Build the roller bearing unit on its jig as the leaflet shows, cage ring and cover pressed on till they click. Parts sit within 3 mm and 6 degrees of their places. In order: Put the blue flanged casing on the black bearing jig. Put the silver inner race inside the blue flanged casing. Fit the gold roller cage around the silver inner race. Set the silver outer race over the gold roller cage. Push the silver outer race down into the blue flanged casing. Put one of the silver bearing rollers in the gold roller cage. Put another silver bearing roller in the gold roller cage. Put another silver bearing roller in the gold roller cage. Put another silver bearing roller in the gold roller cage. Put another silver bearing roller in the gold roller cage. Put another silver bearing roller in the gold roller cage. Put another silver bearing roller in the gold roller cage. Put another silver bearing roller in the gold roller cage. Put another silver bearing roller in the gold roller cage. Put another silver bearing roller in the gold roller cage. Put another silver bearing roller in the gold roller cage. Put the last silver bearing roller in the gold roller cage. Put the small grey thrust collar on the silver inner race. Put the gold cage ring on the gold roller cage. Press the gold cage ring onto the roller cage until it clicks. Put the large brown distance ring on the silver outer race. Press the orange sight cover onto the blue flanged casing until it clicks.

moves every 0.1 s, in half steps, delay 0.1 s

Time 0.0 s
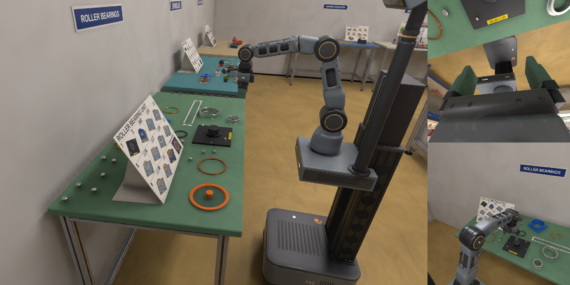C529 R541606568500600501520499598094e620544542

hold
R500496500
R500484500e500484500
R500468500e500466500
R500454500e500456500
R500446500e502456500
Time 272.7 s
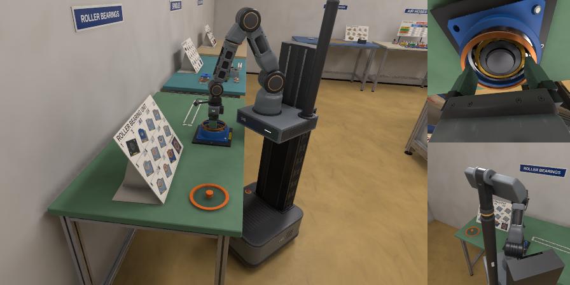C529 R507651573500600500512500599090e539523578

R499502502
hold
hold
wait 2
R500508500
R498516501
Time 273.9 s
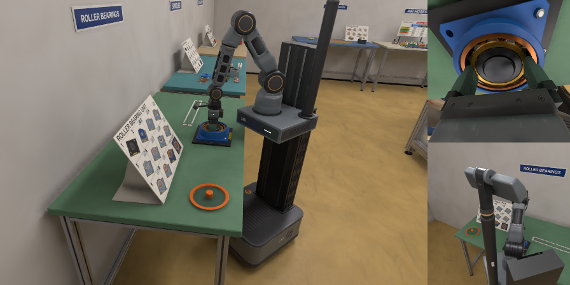C529 R507655573500600500512500599090e534526577

R500500500500500500490
R500500500500500500490
R500500500500500500490
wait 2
R500498500500500500504
hold
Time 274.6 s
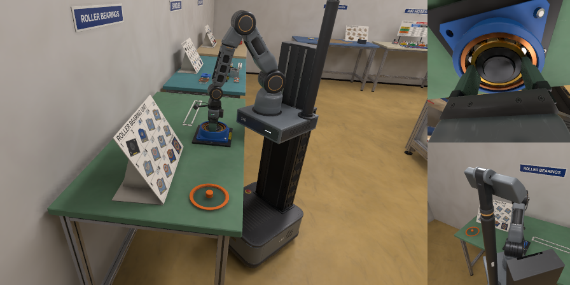C529 R507655573500600500512500599084e534526577

R500500500
R500498500
R499482496
R499464484
R501464448
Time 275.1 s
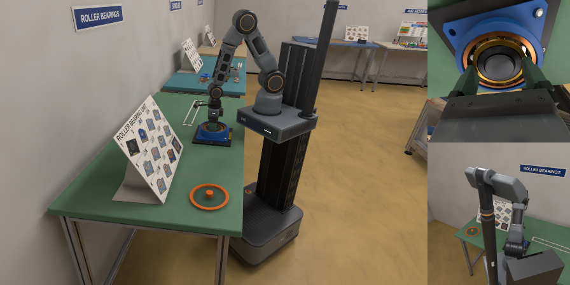C529 R506651572500600500512500599084e538523577

R503474412500502500466
R501488391
R502496387
R501500385
R502500382
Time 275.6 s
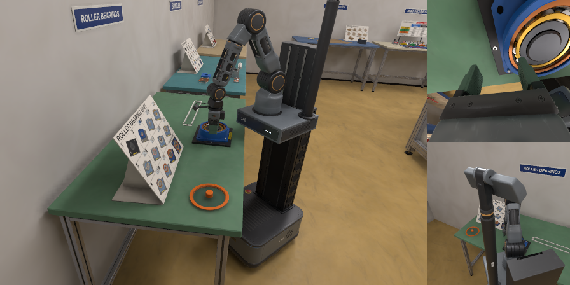C529 R507648545499600501513499599061e542524564

R502500382
R503500384
R501502385
R501502385
R501502383
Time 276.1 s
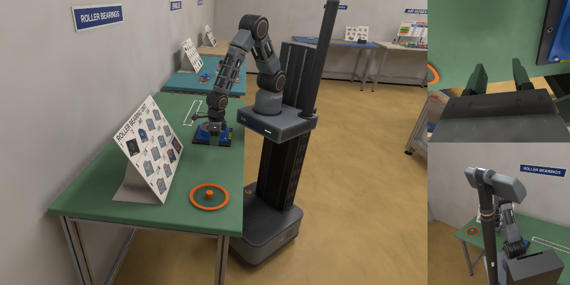C529 R507647514499600500513500599050e543530549

R503502384
R503502384
R501502385
R501502385
R501502385
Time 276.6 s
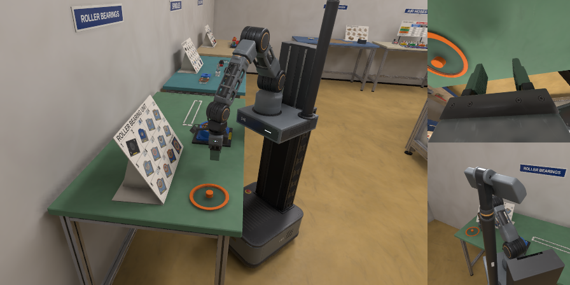C529 R508647484500600500513500599050e543541534

R501502385
R501504385
R502512387
R502522393
R501534418
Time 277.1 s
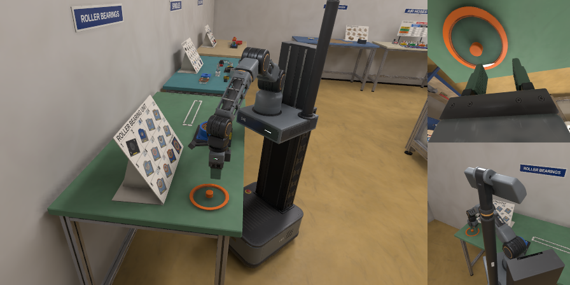C529 R508649454500600500513500599050e544561520

R500540450
R499532477498498501500
R498520492
R498508499
hold
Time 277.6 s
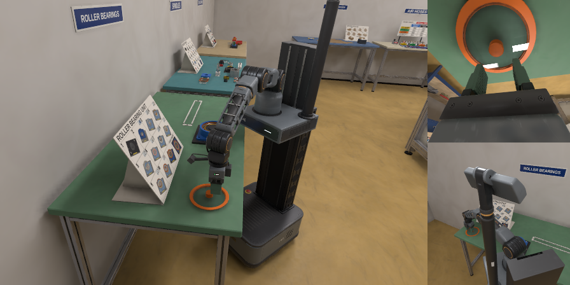C529 R508656447499600500512500599050e543572516

R500500500
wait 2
R486508502
R472518504
R468528505
R474532504499500498490
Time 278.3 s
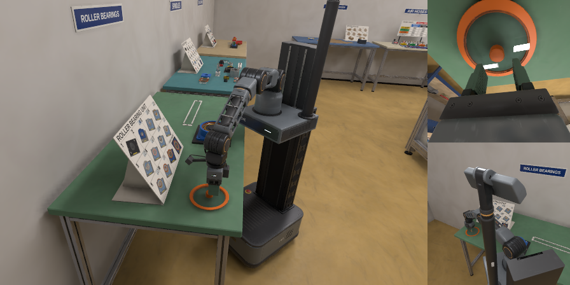C529 R504659447500600500512500599050e541577516

R484530503
R492526502
R500516500
R500506500
hold
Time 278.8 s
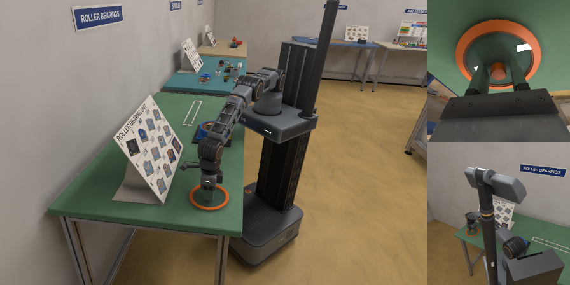C529 R501665448500600500512500599040e540582516

R500498500500500500474
hold
hold
R500500500
hold
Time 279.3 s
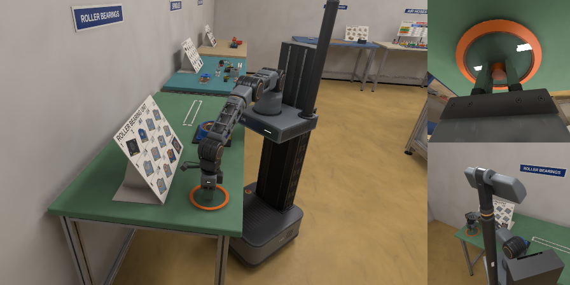C529 R501665448500600500512500599027e540582516

hold
R501482502
R500460506
R500438527
R500426550
R501432575
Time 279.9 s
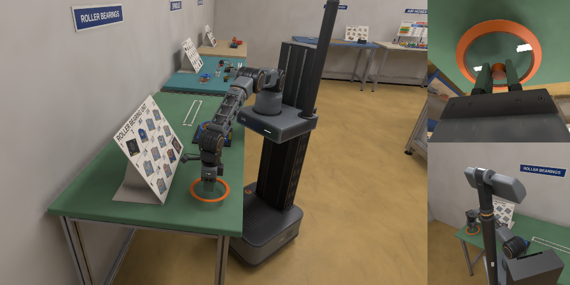C529 R502654453500600499512501599027e540567519

R503448593502500499500
R504468603
R502480606
R503488608
R503494610
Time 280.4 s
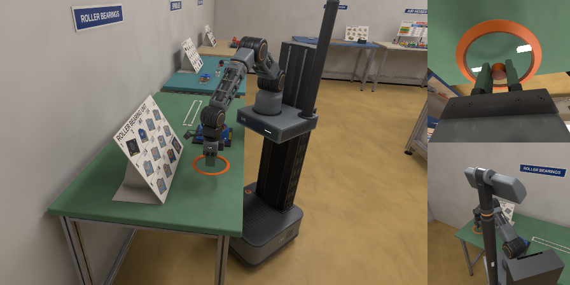C529 R503645480500600500512500599027e541543533

R503498610
R503498608
R503498608
R505500607
R505500607
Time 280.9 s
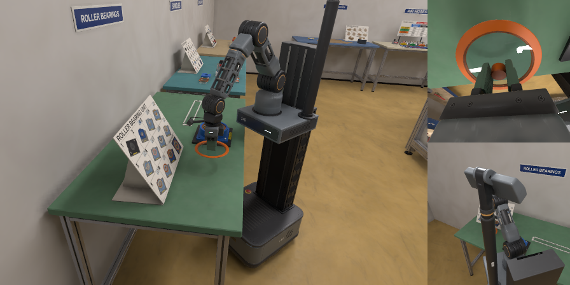C529 R504645508500600500512500599027e542531547

R503498608
R503498608
R503500610
R503500608
R503500608
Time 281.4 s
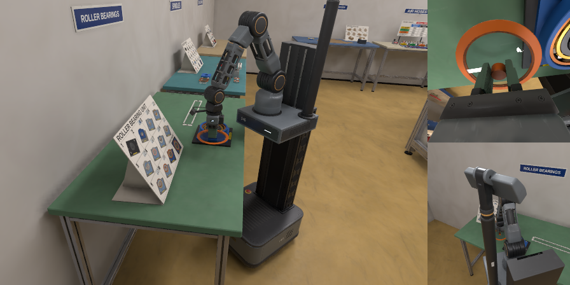C529 R505645537500600500512500599027e543524561

R503500608
R503502608
R503504608
R501506602
R501508581
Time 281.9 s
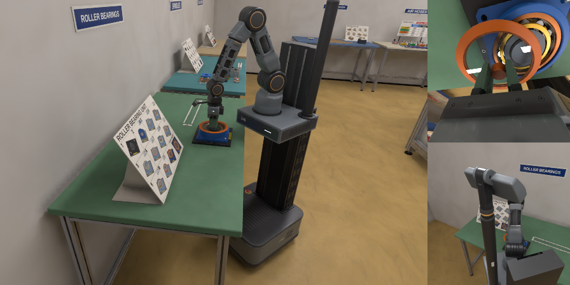C529 R506646567500600500512500599027e543521575

R501510558
R500510534
R498508515
R499504504
hold
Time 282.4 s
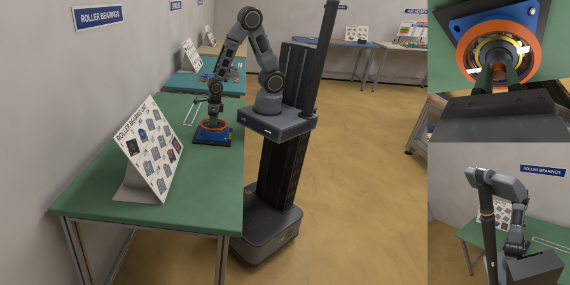C529 R506648573500600500512499599027e541522578

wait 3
R500506500
R500514500
R500516500
R500514500
R500508500
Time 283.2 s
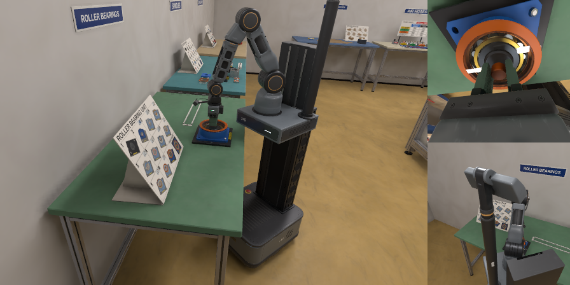C529 R507651573500600500512500599027e538523578

hold
hold
R500506500
R500510500
R500514500
R500518500
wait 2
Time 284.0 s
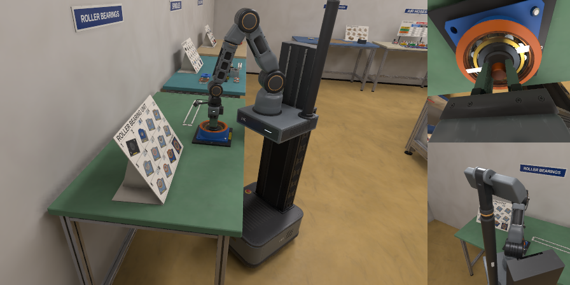C529 R507651573500600500512500599027e538524578

R498512501
R500506500
R501500502
R501496502
hold
hold
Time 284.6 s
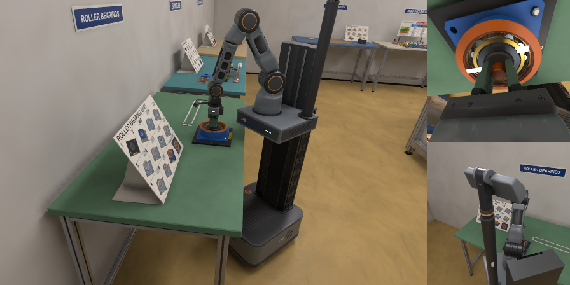C529 R507651573500600500512500599027e538523578

R500500500
hold
hold
hold
R500500500500500500513
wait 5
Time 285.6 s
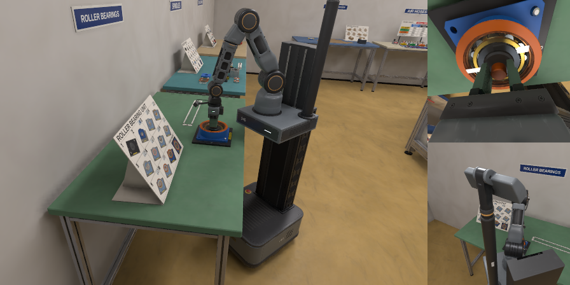C529 R507651573500600500512500599040e538523578

R500498500
R501486502
R501468502
R502448501
R506436500500500500540
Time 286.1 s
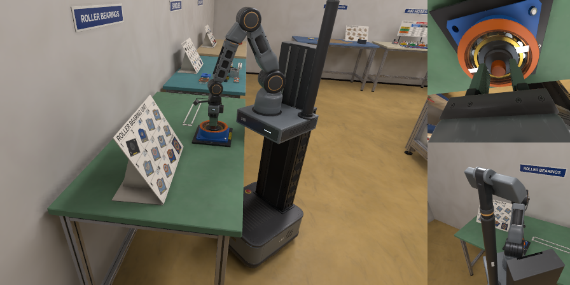C529 R507645573500600500512500599040e544520579

R512430498500500500540
R520430496500500500540
R522444496500500500540
R518460499499500498540
R508480500499500498538
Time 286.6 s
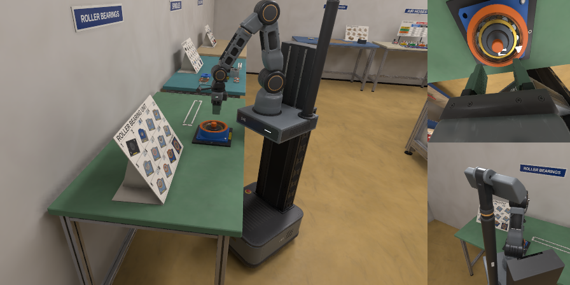C529 R511630573500600500512500599060e563514582

hold
R500500500
hold
hold
hold
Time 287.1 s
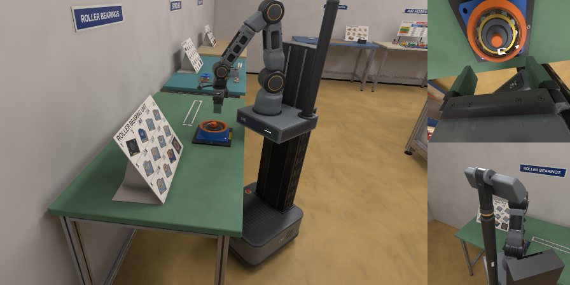C529 R512628573500600500512500599094e564514582

hold
hold
hold
hold
hold
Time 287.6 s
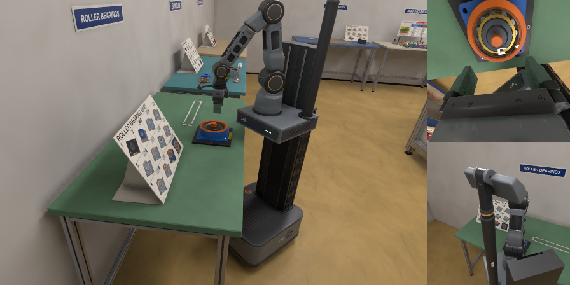C529 R512628573500600500512500599094e564514582

hold
hold
hold
hold
hold
